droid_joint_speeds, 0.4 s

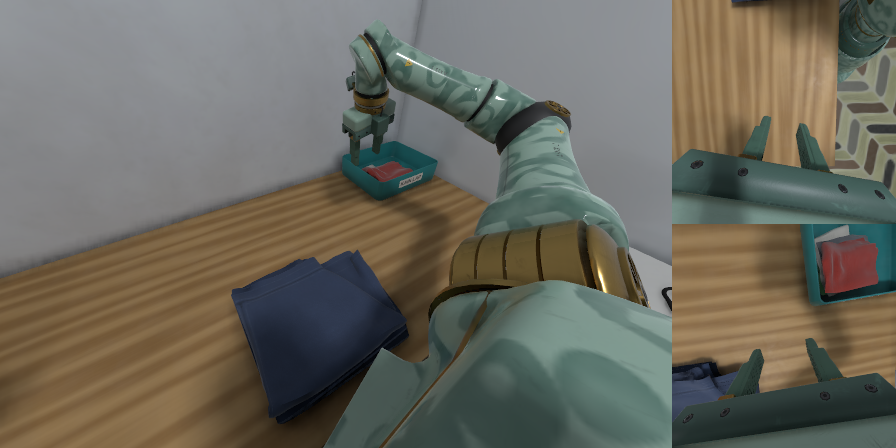R joints 149 85 -116 104 -145 133 -18, 440 -531 1017, 12 -22 -97, -28 -94 18, 59. L joints 108 52 -71 103 -115 127 -113, 486 224 1033, -6 -25 -97, -82 56 -9, 36. Torso joints 222. Base. Head -52 42. Camera 170 -66 1262, 46 -58 -67, -79 -62 0

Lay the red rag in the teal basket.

done
